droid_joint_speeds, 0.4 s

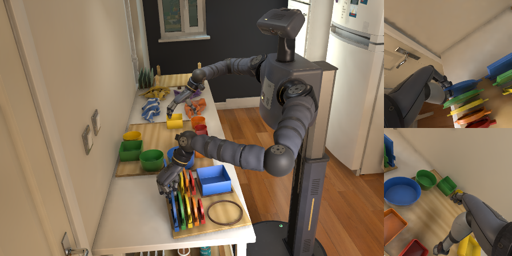R joints 49 71 -52 127 54 -69 45, 481 -270 192, 0 0 -100, 99 17 0, 96, tips 15 -22 117, 21 116 118, 4 116 119, -12 117 116, -28 112 97. L joints 68 58 -73 100 54 -73 52, 573 318 147, -15 3 -99, -98 -16 14, 0, tips 15 -39 124, 24 -50 126, 5 -51 125, -10 -43 56, -22 -42 51. Torso joints 788. Base. Camera 563 1279 894, -7 -89 -45, -99 11 -5

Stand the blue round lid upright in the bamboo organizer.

[0.00, -0.01, 0.00, -0.01, 0.00, 0.00, 0.00, 0.00, 0.000, 0.000, 0.000, 0.000, 0.000, 0.000, 0.000, 0.000, 0.000, 0.000, 0.000, 0.000, 0.000, 0.000, 0.000, 0.00, -0.03, 0.00, -0.04, 0.01, 0.00, -0.01, 1.00, -0.022, 0.117, 0.068, 0.022, -0.067, 0.035, 0.003, -0.043, 0.022, 0.000, 0.000, 0.000, 0.000, 0.000, 0.000, 0.000, 0.000, 0.000, 0.000]
